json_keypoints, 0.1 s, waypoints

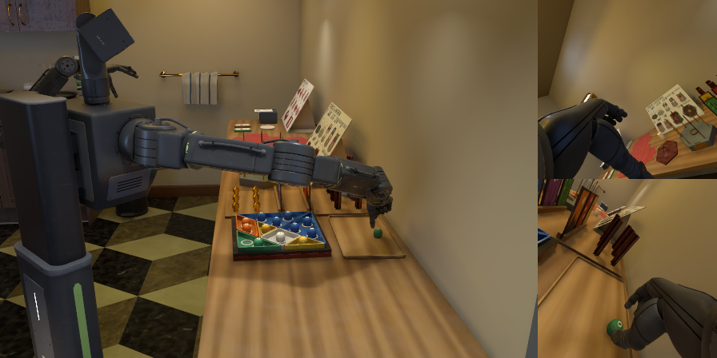R 615 -468 63, 18 8 -98, 91 36 20, 23, tips 12 14 104, 13 64 106, 6 36 62, -9 34 56, -18 33 50. L 397 430 397, 61 -22 -76, -72 26 -64, 81, tips 13 10 103, 18 -89 104, 3 -90 105, -11 -90 102, -24 -88 86. Base. Camera -541 -1108 606, 70 64 -31, 67 -74 0
{"right": {"points": [593.9, -477.9, 180.5, 595.8, -475.7, 58.6, 635.1, -460.3, 67.1], "thumb": [12.1, 14.4, 104.2], "index": [12.6, 63.8, 105.5], "middle": [5.7, 36.3, 62.4], "ring": [-8.8, 34.2, 55.6], "little": [-18.2, 32.5, 49.7]}, "left": {"points": [324.5, 456.2, 489.1, 361.0, 442.9, 364.9, 433.4, 416.9, 429.8], "thumb": [12.7, 10.4, 103.3], "index": [17.7, -89.1, 104.2], "middle": [3.4, -89.6, 105.2], "ring": [-10.5, -90.1, 102.1], "little": [-23.7, -87.9, 85.7]}, "base": [0.0, 0.0, 0.000]}

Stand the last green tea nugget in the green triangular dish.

{"right": {"points": [605.6, -484.6, 166.1, 609.2, -483.2, 44.3, 649.2, -470.4, 53.2], "thumb": [12.1, 14.1, 104.2], "index": [12.6, 63.6, 105.5], "middle": [5.7, 36.4, 62.5], "ring": [-8.8, 34.3, 55.7], "little": [-18.0, 32.5, 49.8]}, "left": {"points": [324.6, 455.5, 489.6, 360.7, 442.6, 365.2, 433.3, 416.4, 429.7]}, "base": [0.0, -0.1, 0.000]}
